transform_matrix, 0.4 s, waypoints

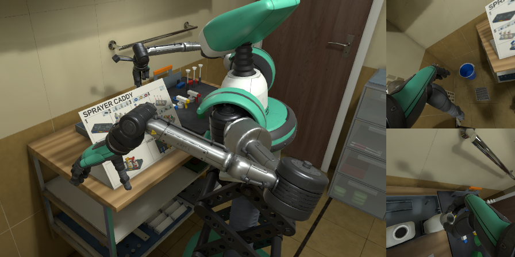R 552 -308 180, -1 0 -100, 45 -89 -1, 18, tips 16 28 124, 23 62 125, 6 60 126, -10 43 56, -22 41 51. L 302 438 282, -1 0 -100, -100 0 1, 96, tips 15 12 123, 21 -106 124, 4 -106 125, -12 -107 122, -28 -104 102. Base. Camera -43 959 797, 21 -83 -52, -96 -27 4
right matrix: 0.894 0.448 -0.012 0.552 0.448 -0.894 0.000 -0.308 -0.011 -0.005 -1.000 0.180; gripper: 0.018; thumb: 0.016 0.028 0.124; index: 0.023 0.062 0.125; middle: 0.006 0.060 0.126; ring: -0.010 0.043 0.056; little: -0.022 0.041 0.051
left matrix: -0.003 -1.000 -0.007 0.302 -1.000 0.003 0.002 0.438 -0.002 0.007 -1.000 0.282; gripper: 0.096; thumb: 0.015 0.012 0.123; index: 0.021 -0.106 0.124; middle: 0.004 -0.106 0.125; ring: -0.012 -0.107 0.122; little: -0.028 -0.104 0.102
base: 0.000 0.000 0.000

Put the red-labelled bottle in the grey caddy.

right matrix: 0.924 0.383 -0.009 0.558 0.383 -0.924 -0.004 -0.307 -0.010 0.000 -1.000 0.170; gripper: 0.004; thumb: 0.015 0.043 0.120; index: 0.023 0.054 0.122; middle: 0.006 0.051 0.122; ring: -0.010 0.044 0.056; little: -0.022 0.042 0.051
left matrix: -0.003 -1.000 -0.007 0.302 -1.000 0.003 0.001 0.438 -0.001 0.007 -1.000 0.282
